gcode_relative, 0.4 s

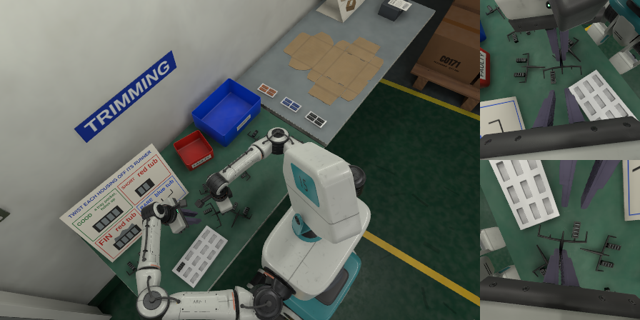R 404 45 858, -1 1 -100, 91 -41 -1, 6. L 461 148 886, -17 -42 -89, -93 37 1, 23. Base. Camera 22 319 2141, 33 -34 -88, -77 -63 -4

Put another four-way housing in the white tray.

T1 G91 G1 X0.0 Y0.0 Z0.0 A0.0 B0.0 C0.0 S0.4
T2 G91 G1 X-1.9 Y-40.3 Z-0.6 A-0.2 B0.2 C-2.4 S22.8
